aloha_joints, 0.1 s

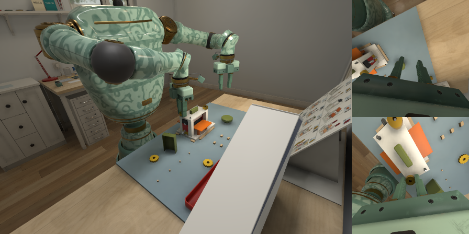R joints 91 4 -102 109 109 -96 67, 326 45 122, 0 0 -100, 93 -36 0, 23. L joints 47 72 -45 128 115 -117 -126, 369 333 160, 1 1 -100, 58 82 1, 34. Torso joints 327. Base. Camera 739 -423 450, -61 63 -49, 74 67 -7
[0.824, 1.249, -0.792, 2.226, 2.006, -2.045, -2.207, 0.31, 1.587, 0.067, -1.787, 1.896, 1.896, -1.678, 1.164, 0.21, 0.327, 0.000, 0.000, 0.000]

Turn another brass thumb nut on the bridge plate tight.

[0.819, 1.246, -0.794, 2.224, 1.999, -2.042, -2.208, 0.31, 1.623, 0.061, -1.828, 1.898, 1.895, -1.616, 1.616, 0.00, 0.329, 0.000, 0.000, 0.000]
